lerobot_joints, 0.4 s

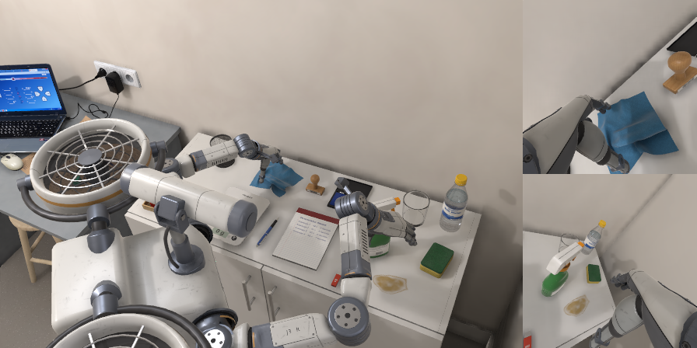R joints 99 16 -81 84 -117 88 -113, 531 9 232, 0 0 -100, 100 0 0, 96, tips 15 -12 123, 21 106 124, 4 106 125, -13 107 122, -28 104 102. L joints -34 73 31 89 54 -55 36, 378 565 41, -1 1 -100, -78 -62 0, 96, tips 15 9 124, 24 -103 125, 7 -103 125, -10 -40 66, -21 -39 59. Torso joints 485. Camera 95 -703 1303, 14 70 -70, 95 -29 -10
{"right_j1.pos": 99.2, "right_j2.pos": 15.5, "right_j3.pos": -81.3, "right_j4.pos": 84.1, "right_j5.pos": -116.6, "right_j6.pos": 87.9, "right_j7.pos": -113.1, "right_grip.pos": 100, "right_thumb_x.pos": 14.9, "right_thumb_y.pos": -12.0, "right_thumb_z.pos": 123.1, "right_index_x.pos": 21.1, "right_index_y.pos": 105.6, "right_index_z.pos": 124.2, "right_middle_x.pos": 3.9, "right_middle_y.pos": 106.3, "right_middle_z.pos": 125.3, "right_ring_x.pos": -12.6, "right_ring_y.pos": 106.7, "right_ring_z.pos": 121.6, "right_little_x.pos": -28.2, "right_little_y.pos": 104.3, "right_little_z.pos": 102.2, "left_j1.pos": -33.6, "left_j2.pos": 73.0, "left_j3.pos": 31.0, "left_j4.pos": 89.0, "left_j5.pos": 54.2, "left_j6.pos": -54.8, "left_j7.pos": 36.4, "left_grip.pos": 100, "left_thumb_x.pos": 15.0, "left_thumb_y.pos": 9.1, "left_thumb_z.pos": 123.8, "left_index_x.pos": 23.8, "left_index_y.pos": -103.1, "left_index_z.pos": 125.2, "left_middle_x.pos": 6.5, "left_middle_y.pos": -102.7, "left_middle_z.pos": 125.4, "left_ring_x.pos": -9.8, "left_ring_y.pos": -39.8, "left_ring_z.pos": 65.8, "left_little_x.pos": -21.2, "left_little_y.pos": -38.6, "left_little_z.pos": 59.4, "t1.pos": 485.3}

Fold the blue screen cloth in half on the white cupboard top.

{"right_j1.pos": 99.1, "right_j2.pos": 15.6, "right_j3.pos": -81.4, "right_j4.pos": 84.1, "right_j5.pos": -116.7, "right_j6.pos": 87.8, "right_j7.pos": -113.0, "right_grip.pos": 100, "right_thumb_x.pos": 14.9, "right_thumb_y.pos": -12.0, "right_thumb_z.pos": 123.1, "right_index_x.pos": 21.1, "right_index_y.pos": 105.6, "right_index_z.pos": 124.3, "right_middle_x.pos": 3.9, "right_middle_y.pos": 106.3, "right_middle_z.pos": 125.3, "right_ring_x.pos": -12.6, "right_ring_y.pos": 106.7, "right_ring_z.pos": 121.6, "right_little_x.pos": -28.2, "right_little_y.pos": 104.3, "right_little_z.pos": 102.2, "left_j1.pos": -32.8, "left_j2.pos": 74.8, "left_j3.pos": 27.6, "left_j4.pos": 91.4, "left_j5.pos": 53.4, "left_j6.pos": -54.2, "left_j7.pos": 40.0, "left_grip.pos": 91, "left_thumb_x.pos": 15.1, "left_thumb_y.pos": 2.4, "left_thumb_z.pos": 125.5, "left_index_x.pos": 23.8, "left_index_y.pos": -99.6, "left_index_z.pos": 125.6, "left_middle_x.pos": 6.5, "left_middle_y.pos": -100.1, "left_middle_z.pos": 125.4, "left_ring_x.pos": -9.9, "left_ring_y.pos": -39.9, "left_ring_z.pos": 65.7, "left_little_x.pos": -20.9, "left_little_y.pos": -38.6, "left_little_z.pos": 59.5, "t1.pos": 485.7}
